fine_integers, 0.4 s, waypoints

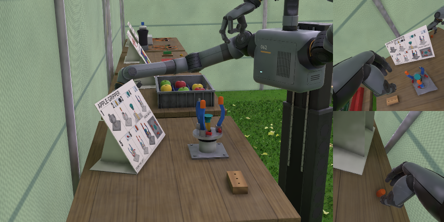R 643 -529 908, 0 0 -100, 94 34 0, 38, tips 17 19 124, 26 74 125, 6 74 125, -13 40 67. L 418 49 1322, 1 0 -100, -94 35 -1, 32, tips 17 -22 123, 26 -71 124, 6 -71 124, -13 -40 67. Base. Camera 1452 1181 1510, -52 -80 -29, -84 55 -2
64329,-52914,90820,18063,25650,10,3828,1700,1946,12392,2603,7447,12517,560,7401,12488,-1311,4038,6693,41757,4895,132237,-17947,25761,-98,3245,1683,-2202,12339,2576,-7136,12438,560,-7059,12404,-1310,-4014,6656,0,0,0

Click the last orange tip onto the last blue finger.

64493,-52937,87478,18083,25656,-4,3862,1706,1911,12396,2595,7440,12519,560,7417,12493,-1313,4038,6705,41810,4918,132217,-17950,25764,-96,3242,1695,-2209,12340,2620,-7146,12442,560,-7053,12408,-1329,-4011,6667,-14,0,-5
